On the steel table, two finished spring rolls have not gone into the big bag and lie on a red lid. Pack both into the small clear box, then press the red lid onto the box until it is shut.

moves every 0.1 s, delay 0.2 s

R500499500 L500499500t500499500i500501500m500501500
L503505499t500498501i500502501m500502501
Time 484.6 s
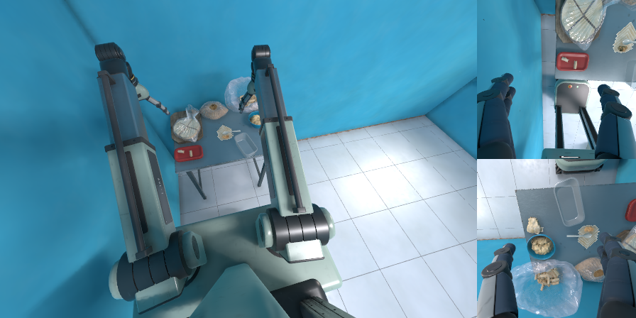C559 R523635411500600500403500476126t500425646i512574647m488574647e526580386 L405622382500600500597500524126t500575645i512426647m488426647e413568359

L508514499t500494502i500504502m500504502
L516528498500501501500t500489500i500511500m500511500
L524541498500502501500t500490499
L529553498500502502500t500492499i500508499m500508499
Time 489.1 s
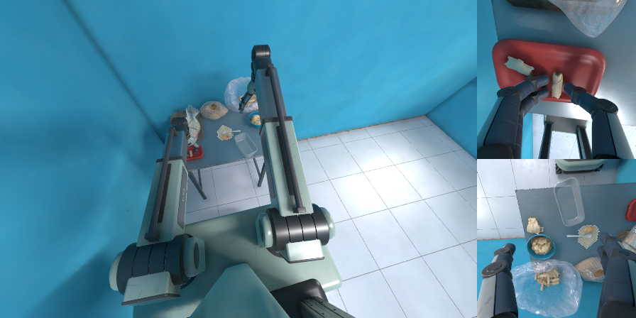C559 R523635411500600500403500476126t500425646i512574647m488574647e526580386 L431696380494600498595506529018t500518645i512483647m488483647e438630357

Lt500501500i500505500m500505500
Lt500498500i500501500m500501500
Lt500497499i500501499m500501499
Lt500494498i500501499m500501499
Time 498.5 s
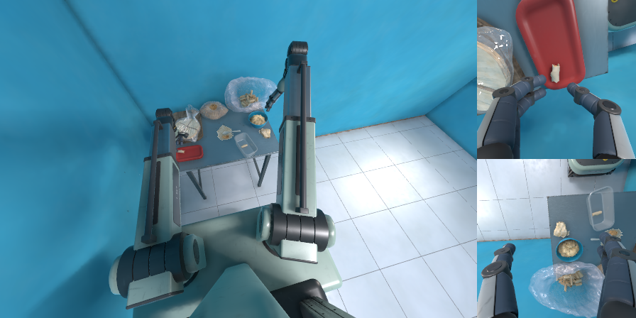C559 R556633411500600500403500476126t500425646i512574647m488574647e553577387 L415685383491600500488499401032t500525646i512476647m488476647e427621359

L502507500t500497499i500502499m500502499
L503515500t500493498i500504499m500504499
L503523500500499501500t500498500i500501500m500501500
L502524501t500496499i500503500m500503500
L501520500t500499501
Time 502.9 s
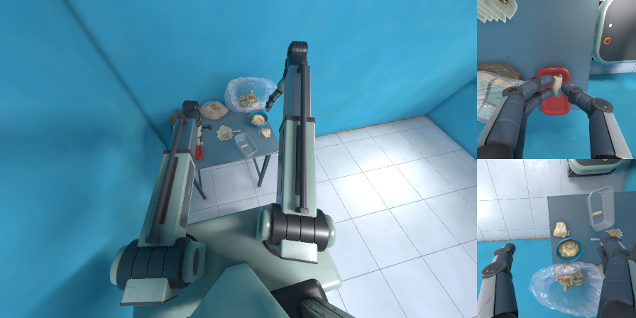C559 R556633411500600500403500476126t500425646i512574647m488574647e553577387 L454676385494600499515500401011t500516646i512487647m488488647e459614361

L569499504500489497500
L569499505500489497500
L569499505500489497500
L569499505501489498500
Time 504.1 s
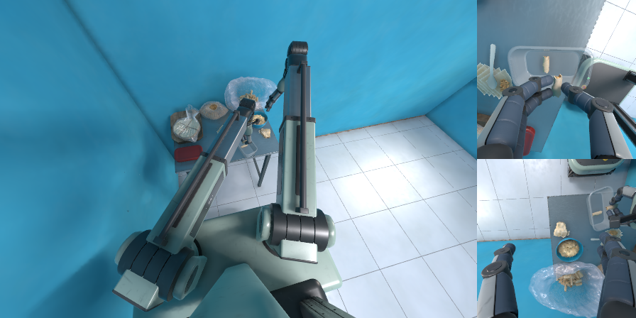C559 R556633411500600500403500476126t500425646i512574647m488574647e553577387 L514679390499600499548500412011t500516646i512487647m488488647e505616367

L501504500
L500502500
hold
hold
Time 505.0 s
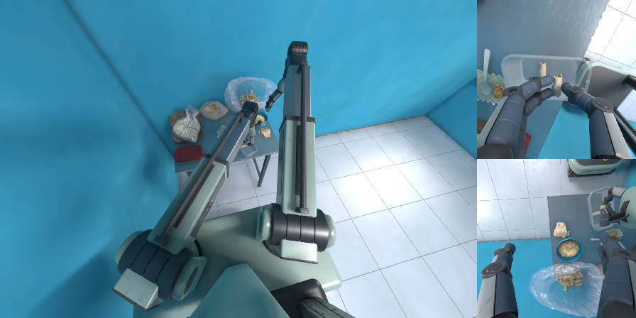C559 R556633411500600500403500476126t500425646i512574647m488574647e553577387 L515683390500600500549500413011t500516646i512487647m488488647e506620367

L499537499
L499532499
L499523499
L500514500i500501499m500502499
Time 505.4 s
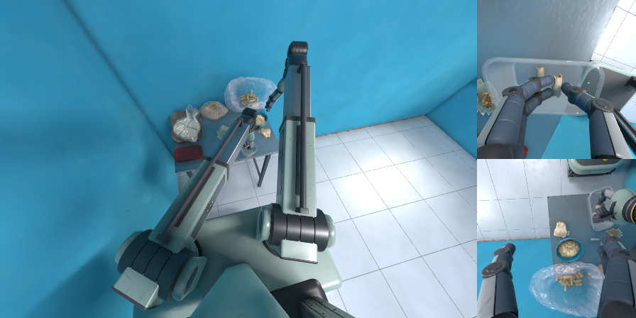C559 R556633411500600500403500476126t500425646i512574647m488574647e553577387 L515694390500600499549500413011t500516646i512487647m488488647e506630368

Lt500499500i500501500m500501500
L500502500t500501500i500499500m500499500
Lt500504500i500497500m500497500
Lt500504500i500496500m500496500
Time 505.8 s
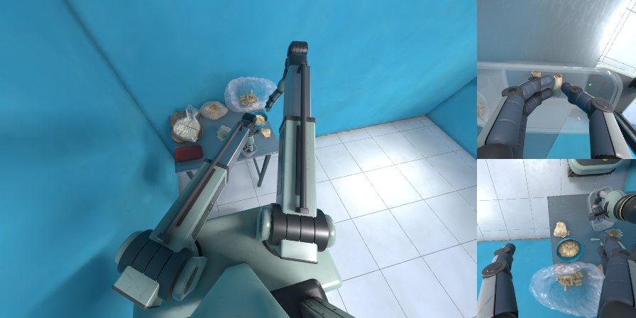C559 R556633411500600500403500476126t500425646i512574647m488574647e553577387 L515699390500600500549500413012t500516646i512486647m488487647e506633368

Lm500496500
Lt500502500
hold
hold
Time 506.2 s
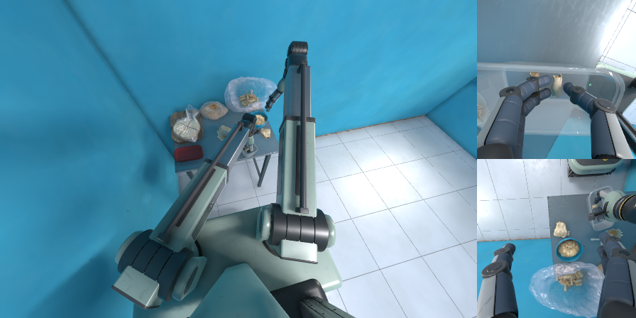C559 R556633411500600500403500476126t500425646i512574647m488574647e553577387 L515699390500600500549500413020t500520646i512483647m488483647e506633368

hold
L499489500t500499500m500499500
L499477500t500502499i500497499m500496499
L497459500m500497499
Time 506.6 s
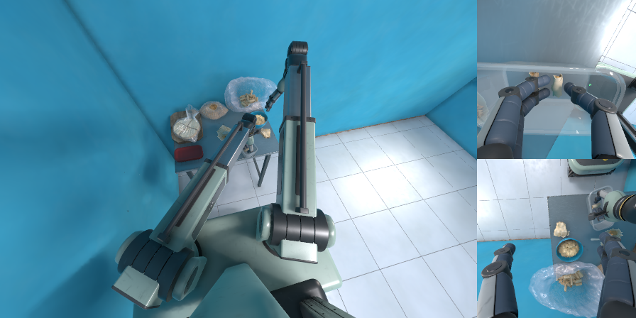C559 R556633411500600500403500476126t500425646i512574647m488574647e553577387 L515699390500600500549500413021t500521646i512482647m488482647e506633368

L492448499t500504500i500495500m500495500
L477445498500502500500t500506500i500493500m500493500
L460452496500504500500
L443467495500505501500t500509500i500490500m500490500
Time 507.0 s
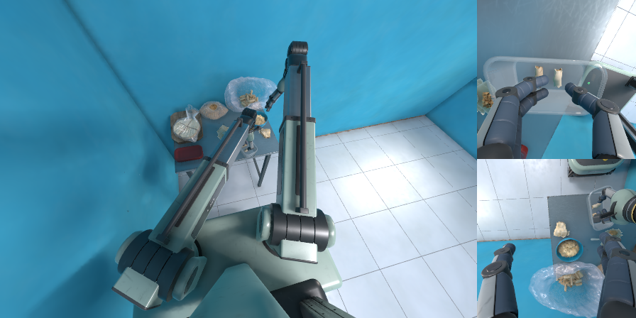C559 R556633411500600500403500476126t500425646i512574647m488574647e553577387 L514687390500600500549500413027t500523646i512479647m488478647e504621367

L433482495499506501500t500505500i500495500m500495500
L428492495499506502500t500511500i500488500m500489500
L427497495499506502500t500505500i500495500m500495500
L426499494500506502500t500513500i500487500m500487500
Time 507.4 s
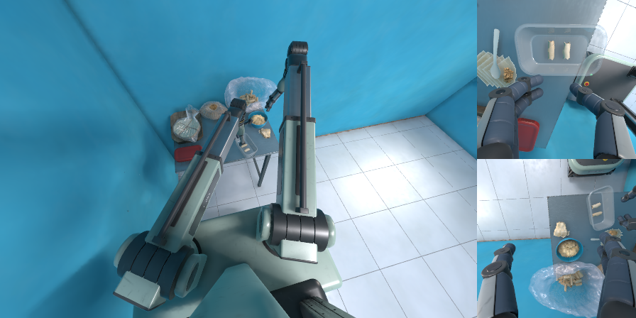C559 R556633411500600500403500476126t500425646i512574647m488574647e553577387 L496676389499600500544500410044t500531646i512470647m488470647e487614365

L426500494500506501500t500505500i500495500m500495500
L426500494500506501500t500514500i500486500m500486500
L426499495499506502500t500505500i500495500m500495500
L426499495499506502500t500514500i500486500m500486500
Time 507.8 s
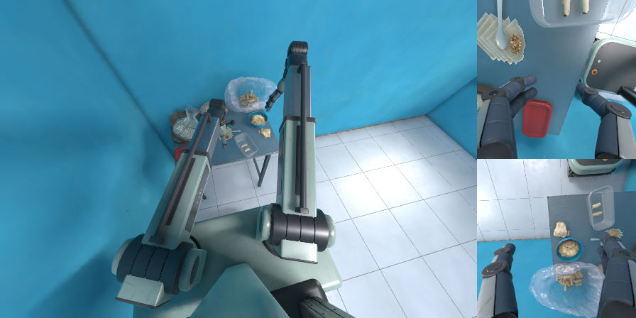C559 R556633411500600500403500476126t500425646i512574647m488574647e553577387 L473676387498600499537500407064t500541646i512460647m488460647e468614362

L426499495499506502500t500505500i500494500m500494500
L427501494500506502500t500514500i500485500m500485500
L428504494500505502500t500504499i500495499m500495499
L437513495500505502500t500512499i500488499m500488499
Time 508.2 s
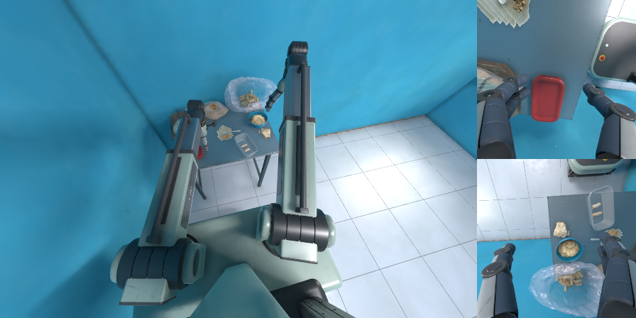C559 R556633411500600500403500476126t500425646i512574647m488574647e553577387 L449676385497600499531500405087t500553646i512448647m488448647e449614361

L449522496499505501500
L468525497i500493500
L483523498500503501500t500503500
L494516499
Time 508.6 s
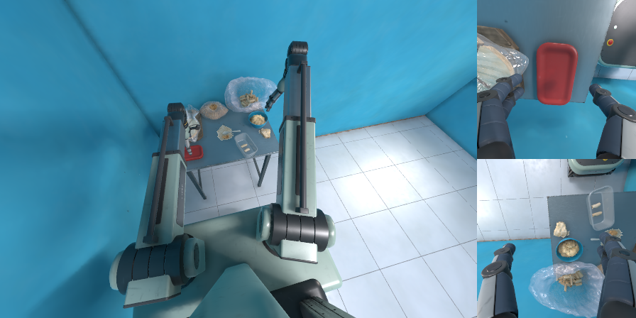C559 R556633411500600500403500476126t500425646i512574647m488574647e553577387 L429681383495600499525500403111t500564645i512436646m488436647e435618360

L498510500
L500506500
L500503500
hold
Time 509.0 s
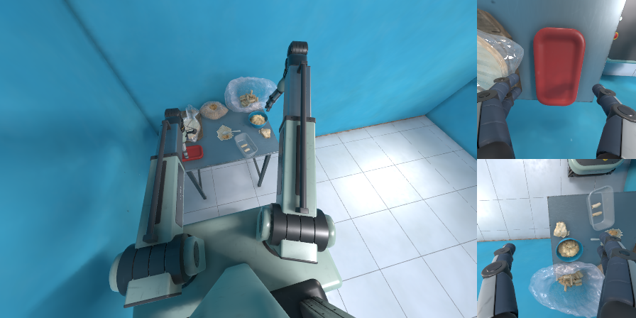C559 R556633411500600500403500476126t500425646i512574647m488574647e553577387 L426686383494600499523500403114t500566645i512435647m488435646e434622360

hold
hold
L500508500
L501518500500499500500t500497500m500501500
L501528499t500494501i500503501m500504501
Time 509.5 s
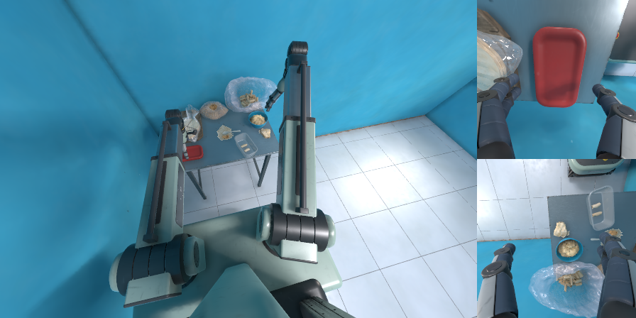C559 R556633411500600500403500476126t500425646i512574647m488574647e553577387 L426687383494600499524500403114t500566645i512435647m488435646e434623360

L501532499t500496500i500504500m500504500
L500528499t500497501i500502501m500502501
L499521499t500495501i500504501m500504501
L499511500t500501500i500501500m500501500
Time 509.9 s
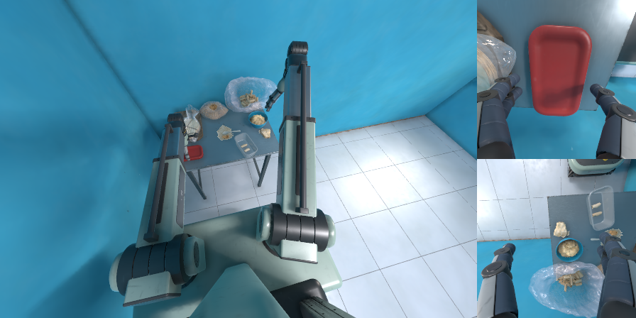C559 R556633411500600500403500476126t500425646i512574647m488574647e553577387 L427696383494600499524500403107t500562646i512438647m488438647e435631360

Lt500501500m500502500
L500501500t500497500i500504500m500504500
Lt500500499i500499500m500499500
Lt500496500i500502500m500502500
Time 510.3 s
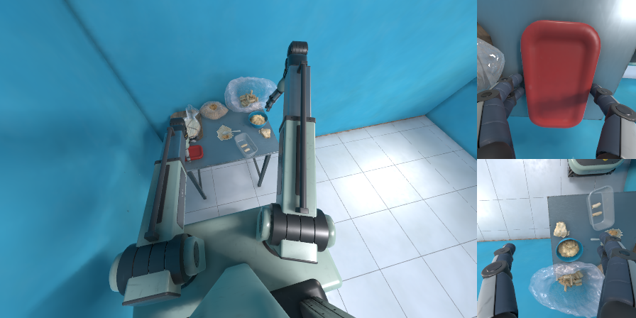C559 R556633411500600500403500476126t500425646i512574647m488574647e553577387 L426700383494600499524500403103t500561646i512440647m488441647e434633360

Lt500497499i500503499m500503499
Li500502499m500503499
Li500503499m500503499
Lt500503500i500504500m500499500
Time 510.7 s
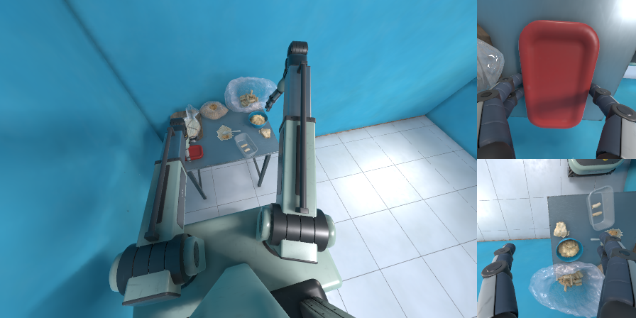C559 R556633411500600500403500476126t500425646i512574647m488574647e553577387 L426700383494600499524500403096t500557645i512443647m488444647e435633360

Li500505500
Li500505500m500499500
Li500505500
Lt500496500i500501500m500502500
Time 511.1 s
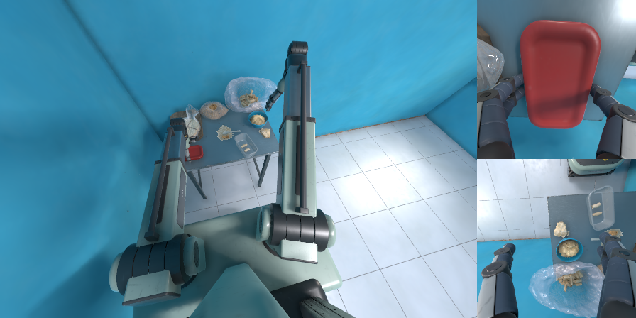C559 R556633411500600500403500476126t500425646i512574647m488574647e553577387 L426700383494600499524500403098t500560645i512447646m488443646e435633360

Lt500492501i500503501m500505501
Lt500488501i500505501m500507501
Li500508501m500507501
Li500510500
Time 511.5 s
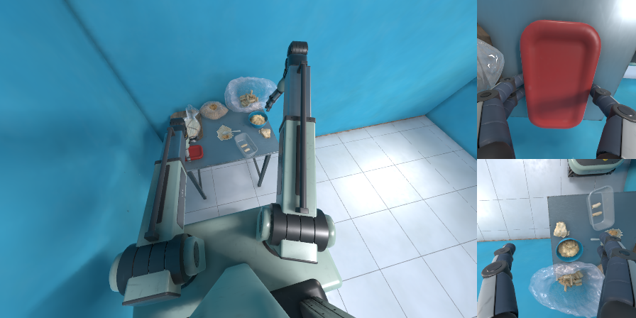C559 R556633411500600500403500476126t500425646i512574647m488574647e553577387 L426700383494600499524500403094t500556646i512446647m488446647e435633360

Li500511500m500507500
Li500510500
Lt500491500m500506500
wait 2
L500491500
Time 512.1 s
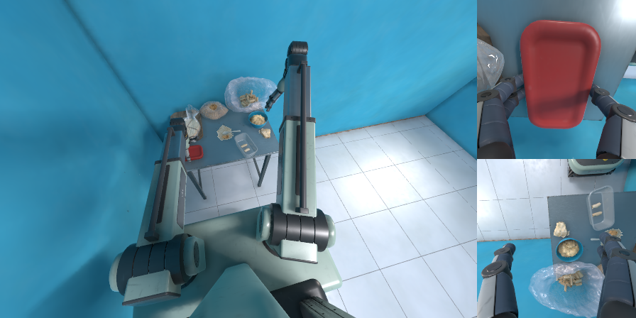C559 R556633411500600500403500476126t500425646i512574647m488574647e553577387 L426700383494600499524500403093t500557645i512447647m488447647e435633360

L500480500500501500500
L503463500500507499500
L508451500500514498500
L519445502500520498500
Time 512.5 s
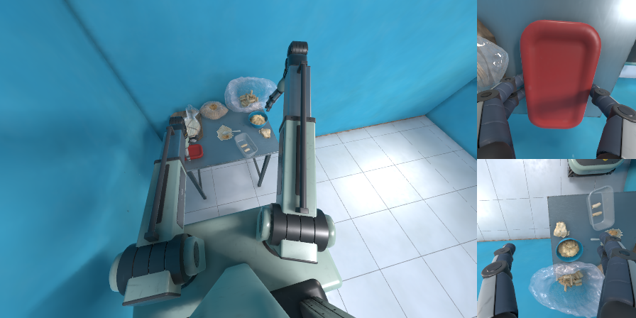C559 R556633411500600500403500476126t500425646i512574647m488574647e553577387 L427695383495600499523500403093t500557645i512447647m488447647e435629360

L531446503501524498500
L545456505501525497500
L555468506501526497500
L562481507501526497500
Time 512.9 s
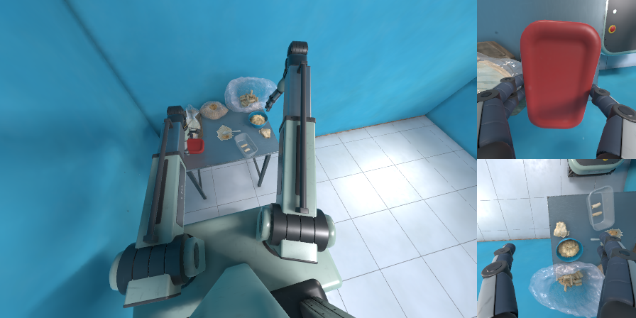C559 R556633411500600500403500476126t500425646i512574647m488574647e553577387 L435678384497600501499501400093t500557645i512447647m488447647e441615359

L565490507501526497500
L567496508501525497500
L568498508501525497500
L568499508501525497500
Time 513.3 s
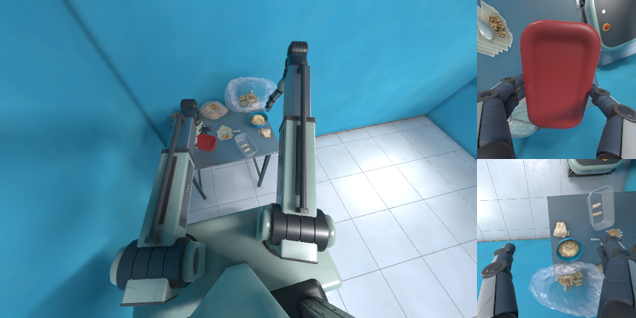C559 R556633411500600500403500476126t500425646i512574647m488574647e553577387 L456674387500600502470502405093t500557645i512447647m488447647e456611360

L568499508501526497500
L567499508501526497500
L567499508501526496500
L568499508501525496500
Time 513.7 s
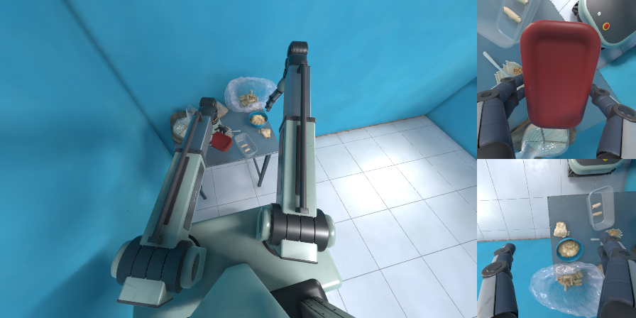C559 R556633411500600500403500476126t500425646i512574647m488574647e553577387 L478674390504600502444504417093t500557645i512447647m488447647e472611363

L567500508501525496500
L563502507501524497500
L556504506500522497500
L543506505500517498500
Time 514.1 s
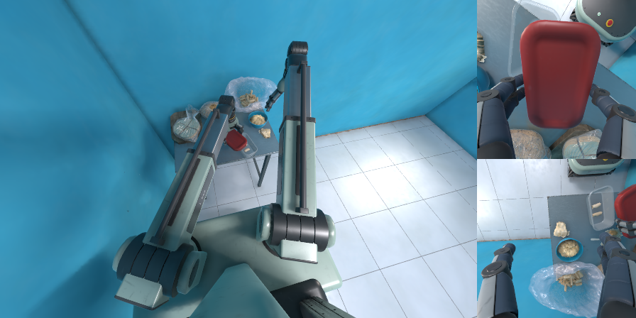C559 R556633411500600500403500476126t500425646i512574647m488574647e553577387 L500674392508600502423507436093t500557645i512447647m488447647e488612367

L529507503500512498500
L516507502
L507506500
L502504500
